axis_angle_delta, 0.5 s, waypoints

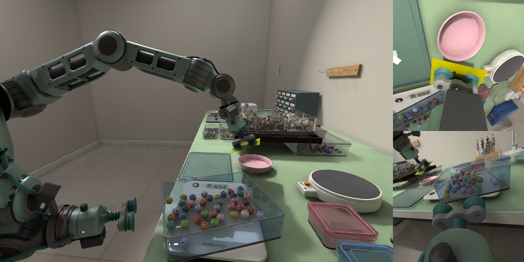R 549 7 35, 94 35 0, 35 -94 -1, 40. L 792 260 90, 40 -7 -92, 89 -21 40, 0. Camera 712 -272 281, -13 96 -26, 99 12 -2

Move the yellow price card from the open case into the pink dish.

right position: 0.0 0.1 0.0; rotation: -0.34 0.94 0.02 0.4
left position: 4.7 3.0 -2.4; rotation: -0.27 -0.34 0.90 6.5
